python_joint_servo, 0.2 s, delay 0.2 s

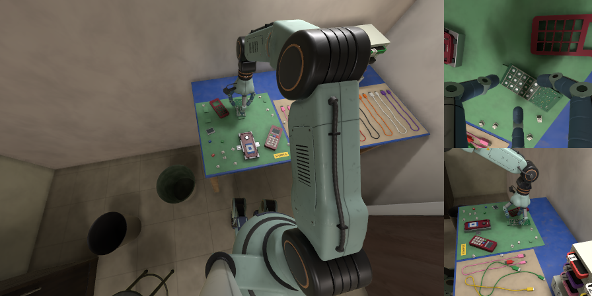R joints -14 41 73 -1 68 10, 518 142 41, -20 -2 -98, 98 7 -20, 64, tips 0 -40 143, 35 20 142, -34 20 143. Torso joints 217. Base. Camera 35 213 619, 41 2 -91, 5 -100 0
arm.servo_j([-0.243, 0.709, 1.279, -0.009, 1.182, 0.174])
arm.gripper.move(0.064)
arm.move_thumb(0.000, -0.040, 0.143)
arm.move_index(0.035, 0.020, 0.142)
arm.move_middle(-0.034, 0.020, 0.143)
torso.move(0.217)
base.move(0.000, 0.000, 0.000)

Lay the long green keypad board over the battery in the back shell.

arm.servo_j([-0.243, 0.718, 1.280, -0.010, 1.168, 0.172])
arm.gripper.move(0.065)
arm.move_middle(-0.035, 0.020, 0.143)
